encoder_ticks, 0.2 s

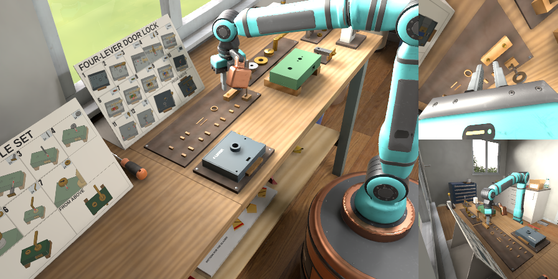R joints -25 -1 105 1 75 -135, 592 250 917, 0 2 -100, -34 -94 -2, 22. Camera -285 1117 1737, 57 -50 -65, -69 -72 -5
1765,2041,3242,2058,2899,509,22

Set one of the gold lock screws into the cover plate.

1766,2047,3244,2047,2898,506,22
